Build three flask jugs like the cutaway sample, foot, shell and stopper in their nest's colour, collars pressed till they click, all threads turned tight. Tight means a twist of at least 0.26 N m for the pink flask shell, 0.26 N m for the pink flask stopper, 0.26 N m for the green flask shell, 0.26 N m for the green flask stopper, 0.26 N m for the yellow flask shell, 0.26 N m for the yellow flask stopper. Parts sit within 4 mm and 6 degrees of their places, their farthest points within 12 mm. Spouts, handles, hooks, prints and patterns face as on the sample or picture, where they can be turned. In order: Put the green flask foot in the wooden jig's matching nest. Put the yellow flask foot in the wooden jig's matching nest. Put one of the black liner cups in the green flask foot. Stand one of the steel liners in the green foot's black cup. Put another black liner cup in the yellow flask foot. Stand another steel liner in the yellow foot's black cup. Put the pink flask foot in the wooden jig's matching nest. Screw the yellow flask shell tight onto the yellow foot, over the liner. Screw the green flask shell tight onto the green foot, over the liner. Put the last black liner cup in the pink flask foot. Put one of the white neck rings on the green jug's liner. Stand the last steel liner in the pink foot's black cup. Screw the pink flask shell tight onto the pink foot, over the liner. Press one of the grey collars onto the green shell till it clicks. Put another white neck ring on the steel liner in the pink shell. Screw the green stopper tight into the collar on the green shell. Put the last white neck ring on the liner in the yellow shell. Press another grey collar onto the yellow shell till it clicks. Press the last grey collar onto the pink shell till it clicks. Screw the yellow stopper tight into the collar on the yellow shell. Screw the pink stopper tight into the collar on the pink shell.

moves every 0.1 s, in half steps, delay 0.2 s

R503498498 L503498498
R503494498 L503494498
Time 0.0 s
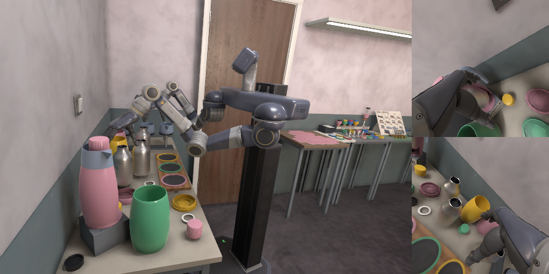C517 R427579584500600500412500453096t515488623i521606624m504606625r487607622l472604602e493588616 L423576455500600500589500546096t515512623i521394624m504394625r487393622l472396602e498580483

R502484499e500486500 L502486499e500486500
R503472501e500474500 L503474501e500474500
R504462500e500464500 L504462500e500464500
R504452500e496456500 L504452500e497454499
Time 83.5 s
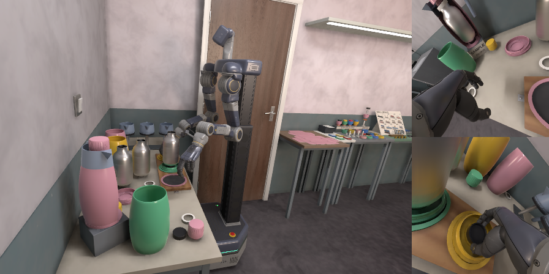C517 R444648616500600500404500474049t515514624i524579625m507579625r490542556l478541551e520589684 L486622497500600500559500581058t515490624i524416625m506416625r490460566l479461559e550590575

hold
Rt500506500i500498500m500497500
Rt500499500i500499500m500499500
Rt500499500i500502500m500502500
Rt500498500i500503500m500503500
Rt500497500i500505500m500505500
hold
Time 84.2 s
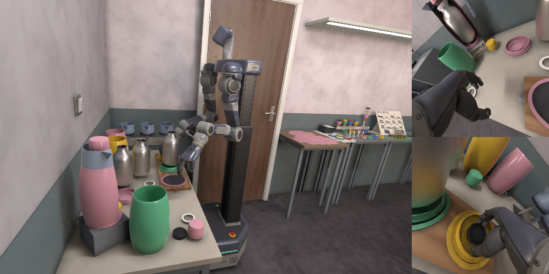C517 R444648616500600500403500474052t515512625i524579625m507579625r490542556l478541551e520589684 L486622497500600500559500581058t515490624i524416625m506416625r490460566l479461559e550590575

Ri500502500m500504500
Rm500503500
Rm500503500
hold
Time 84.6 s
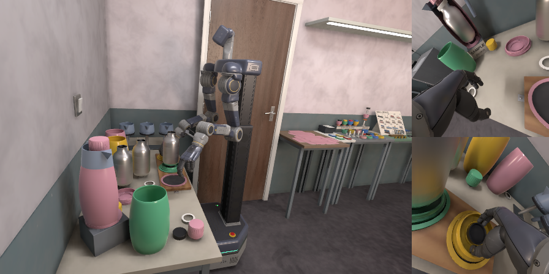C517 R444648616500600500403500474059t515510625i524584625m507582625r490542556l478541551e520589684 L486622497500600500559500581058t515490624i524416625m506416625r490460566l479461559e550590575

R500498500m500503501
hold
R500492500
R503484501
R507470501500498500500m500500499r500499502l500499501
R514458497500494500500m500499500r500499504l500499503
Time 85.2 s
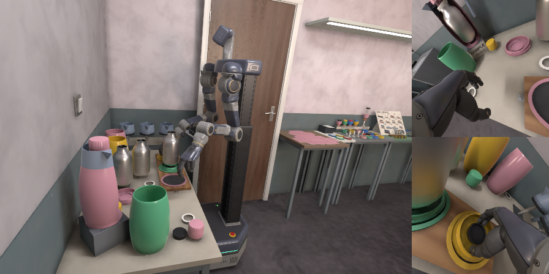C517 R444647616500600500403500474060t515509625i524584625m507585626r490542556l478541551e520589684 L486622497500600500559500581058t515490624i524416625m506416625r490460566l479461559e550590575

R532456491500486500500l501497504
R553466484500476500500i499500500r500499506l501499505
R566476479500470500500t500501500
R571482479500468500500r500500504l500500502
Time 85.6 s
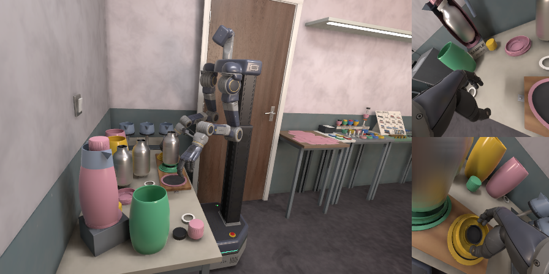C517 R448639615500600500405500469060t515509625i524584625m507585626r490541559l478540554e521588687 L486622497500600500559500581058t515490624i524416625m506416625r490460566l479461559e550590575

R574488477500466500500r500500502l500500502
R574496477500466500500r500500502e491488533
R572504478500468500500l500500502
R572510478499468498500
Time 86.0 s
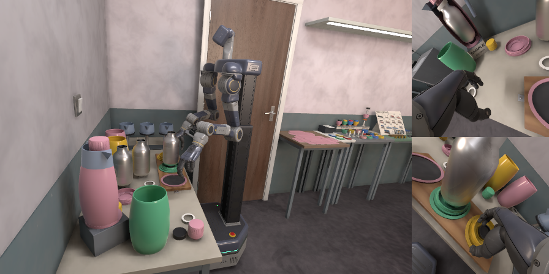C517 R463635610499600500415500447060t515510625i523584625m507585626r490540565l479539558e522585694 L486622497500600500559500581058t515490624i524416625m506416625r490460566l479461559e550590575

R570514477499468498500
R566518479500470500500
R553516484500474500500
R536510491500482500500
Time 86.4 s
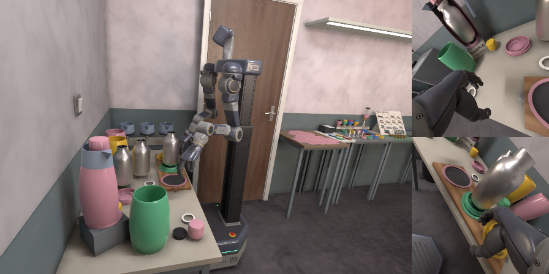C517 R478637605500600500431500427059t515510625i523584625m507585626r490540566l478539560e519583699 L486622497500600500559500581058t515490624i524416625m506416625r490460566l479461559e550590575

R520506495
R508502498499498498500
hold
R500498500500500500500
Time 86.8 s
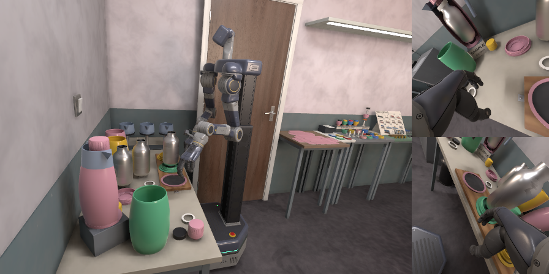C517 R487640602499600500442500419059t515510625i523584625m507585626r490540566l478539560e518583701 L486622497500600500559500581058t515490624i524416625m506416625r490460566l479461559e550590575

hold
hold
hold
B500503500
B500511500
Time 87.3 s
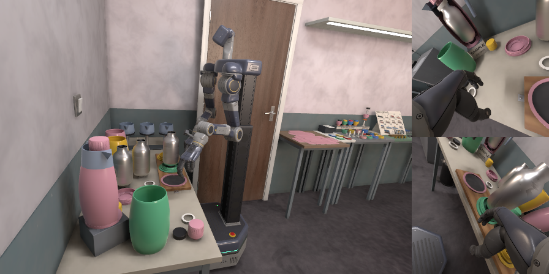C517 R487639602500600500442500418059t515510625i523584625m507585626r490540566l478539560e518583700 L486622497500600500559500581058t515490624i524416625m506416625r490460566l479461559e550590575

B499520500
R504500495 B499527500
B500534500
B500541500
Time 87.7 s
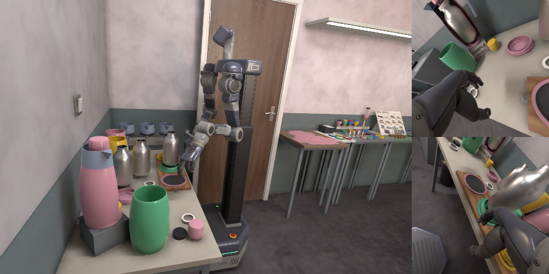C517 R488640599500600500442500419059t515510625i523584625m507585626r490540566l478539560e519583696 L487621493501600500559500581058t515490624i524416625m506416625r490460566l479461559e551590570

B499547500
B499552501
B499557501
B499561500
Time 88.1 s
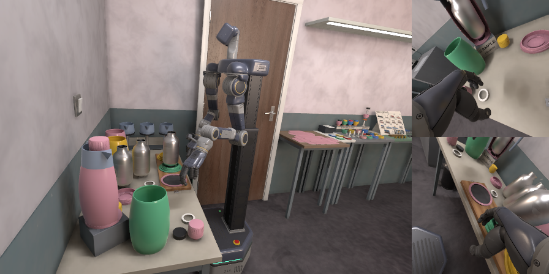C517 R493640581500600500442500419059t515510625i523584625m507585626r490540566l478539560e524583679 L492622476500600500559500581058t515490624i524416625m506416625r490460566l479461559e556590553

B499563500
B499565500
B499566501
B499566501
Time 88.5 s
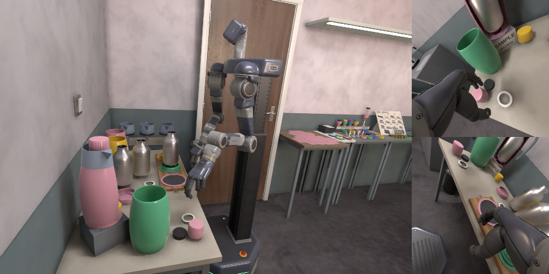C517 R501640555500600500442500418059t515510625i523584625m507585626r490540566l478539560e531583654 L499622450500600500559500581058t515490624i524416625m506416625r490460566l479461559e563590528

B499564500
B499562500
B499559500
B500556501
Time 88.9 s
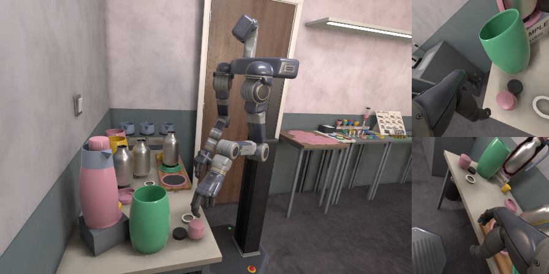C517 R509640527500600500442500418059t515510625i523584625m507585626r490540566l478539560e539583626 L508622422500600500559499581058t515490624i524416625m506416625r490460566l479461559e572590500

B500551501
R499500503 B499545500
B499539500
B500532500
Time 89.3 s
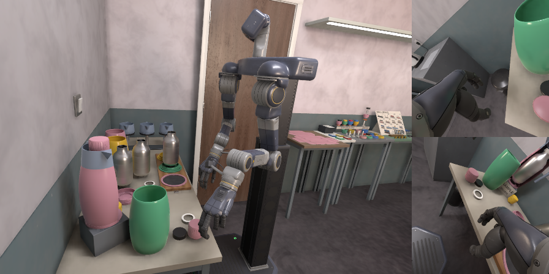C517 R516640502500600500442500418059t515510625i523584625m507585626r490540566l478539560e545583601 L515622397500600500559499581058t515490624i524416625m506416625r490460566l479461559e578590476

B500525500
B499517500
B500509500
hold
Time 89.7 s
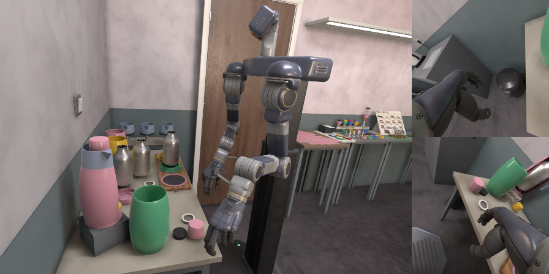C517 R520640488500600500442500418059t515510625i523584625m507585626r490540566l478539560e550583587 L519622383500600500559499581058t515490624i524416625m506416625r490460566l479461559e583590462

hold
hold
hold
hold
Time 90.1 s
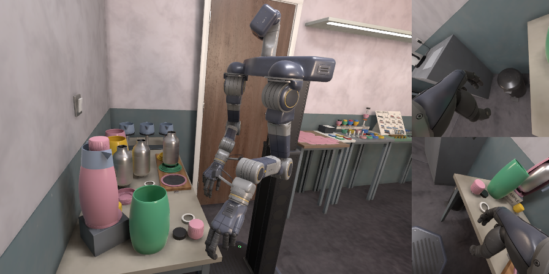C517 R520640487500600500442500418059t515510625i523584625m507585626r490540566l478539560e550583585 L519622381500600500559500581058t515490624i524416625m506416625r490460566l479461559e583590459

R491494505500502500500t500498500i500501500m499501500
R477484515500506500500
R455472530500512500500
R436462541500518500500
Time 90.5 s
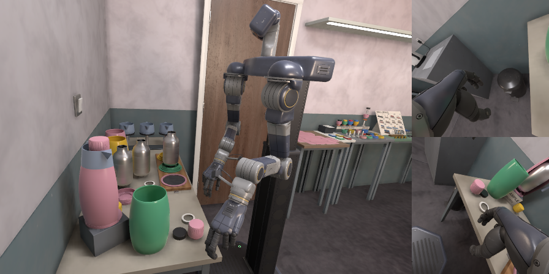C517 R519639487500600500442500419060t515510625i523584625m507585626r490540566l478539560e550583585 L519622381500600500559500581058t515490624i524416625m506416625r490460566l479461559e583590459

R425456547500520500500
R422456549500522500500
R422454549501522502500
R422454549501522502500
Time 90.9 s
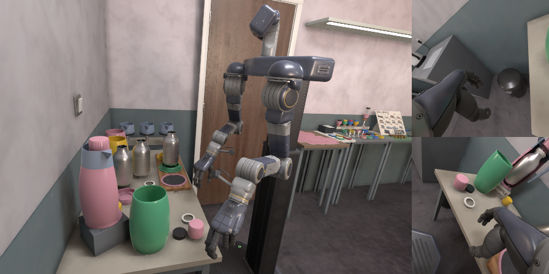C517 R506632495500600500432500426062t515508625i523585625m506585626r490540566l478539560e554581587 L519622381500600500559500581058t515490624i524416625m506416625r490460566l479461559e583590459

R422454549500520500500e501512477
R422452549500520500500
R421452547500522500500
R422454549501522502500
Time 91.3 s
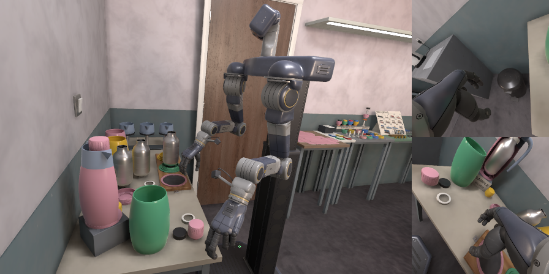C517 R489622506500600500421500438062t515508625i523585625m506585626r490540566l478539560e556583584 L519622381500600500559500581058t515490624i524416625m506416625r490460566l479461559e583590459

R422454549501522502500
R422454549500522500500
R422454549500522500500
R424454548501520502500
